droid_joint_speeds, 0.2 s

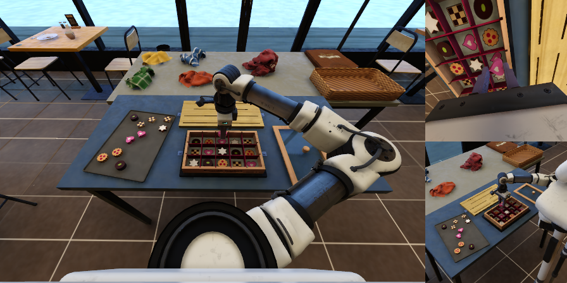R joints 66 94 -81 120 -82 97 -34, 652 -40 56, 0 -1 -100, 100 -1 0, 31. Torso joints 591. Base. Head 0 52. Camera 246 0 510, 62 0 -78, 0 -100 0

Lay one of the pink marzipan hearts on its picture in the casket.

[0.01, -0.08, -0.14, 0.04, -0.14, -0.08, 0.00, 0.73, 0.000, 0.000, 0.000, 0.00, 0.00, 0.00]
